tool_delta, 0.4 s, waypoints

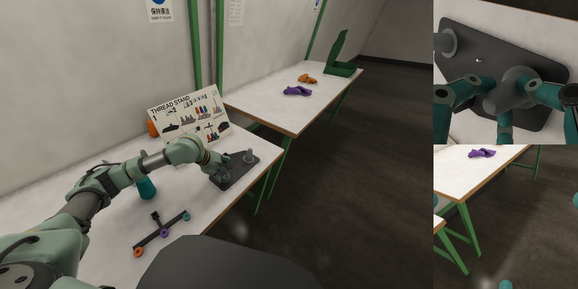R 567 234 217, 27 34 90, 78 47 -42, 142, tips 0 -82 147, 71 41 147, -71 41 147. L 30 525 442, 51 81 29, 9 29 -95, 27, tips 0 20 146, 16 -11 145, -21 -13 147. Base. Head 15 40. Camera 590, 0 65 76, 100 0 0

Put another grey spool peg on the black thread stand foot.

R500500500t500500500 L496503507500500500485t500485493i489507495m519516488 B500500500
